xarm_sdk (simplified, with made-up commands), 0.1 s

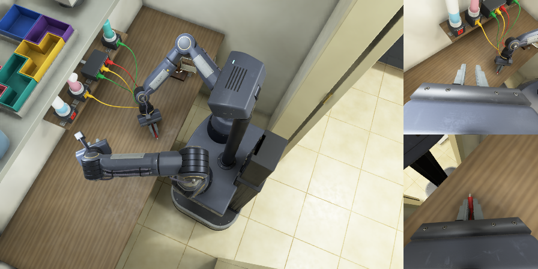R 361 25 17, -48 38 -79, 63 78 0, 11. L 427 274 396, 54 -38 -75, -57 -82 0, 22. Base. Camera -83 429 1526, 15 -32 -94, -88 -48 3
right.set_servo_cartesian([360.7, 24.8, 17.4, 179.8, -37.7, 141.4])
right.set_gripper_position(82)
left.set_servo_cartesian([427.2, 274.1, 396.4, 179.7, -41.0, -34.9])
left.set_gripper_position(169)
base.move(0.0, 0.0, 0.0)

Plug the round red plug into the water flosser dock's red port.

right.set_servo_cartesian([362.4, 24.8, 28.8, 180.0, -37.5, 141.0])
right.set_gripper_position(0)
